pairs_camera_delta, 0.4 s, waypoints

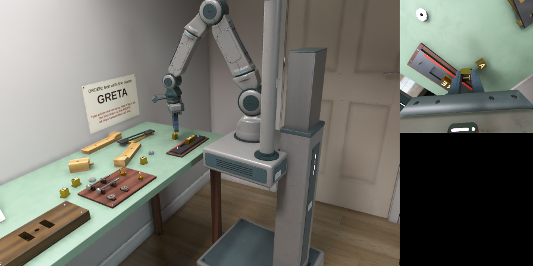R -117 -31 1404, 4 93 36, -27 -34 90, 19. Base. Camera 545, -4 -93 -35

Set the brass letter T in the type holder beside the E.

position x=+33 y=+23 z=-60 rotation rx=-1.4 ry=-31.1 rz=-12.1 grip=-19 | base forward=+0 left=+0 turn_left=+0.0
